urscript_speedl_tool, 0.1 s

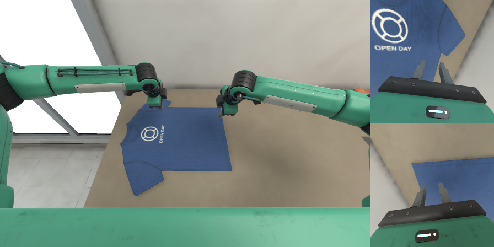R 158 496 461, -13 93 34, 1 35 -94, 34. L -114 493 501, 8 93 35, 1 -35 94, 37. Base. Head 0 52. Camera 1409, 0 79 61, 100 0 0

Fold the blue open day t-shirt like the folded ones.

speedl(in_tool([0.036, -0.075, 0.087, -0.40, 0.20, 0.13]), a=5) # right
rq_move(169) # right
speedl(in_tool([0.088, 0.128, 0.100, 0.38, 0.06, -0.04]), a=5) # left
rq_move(168) # left
set_base([0.000, 0.000, 0.00])
set_head([0.00, 0.00])
